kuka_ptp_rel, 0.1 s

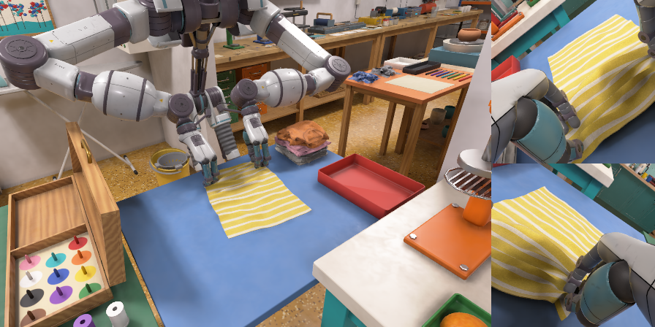R joints 89 73 -106 134 16 -62 90, 511 -278 19, 2 0 -100, 100 -6 2, 0, tips 24 54 149, 32 71 154, 7 66 152. L joints 76 27 -90 124 16 -93 87, 511 -80 20, 1 0 -100, -99 11 -1, 18, tips 21 -41 152, 30 -79 154, 6 -79 154. Torso joints 487. Base. Camera 1302 -621 585, -73 46 -51, 55 83 -5

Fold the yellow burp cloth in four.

L: PTP_REL {A1 0.01, A2 -0.05, A3 0.02, A4 -0.03, A5 0.02, A6 -0.03, A7 -0.01}
L: GRIP(30.1)
L: SET_thumb({thumb_x -0.2, thumb_y 1.0, thumb_z 0.2})
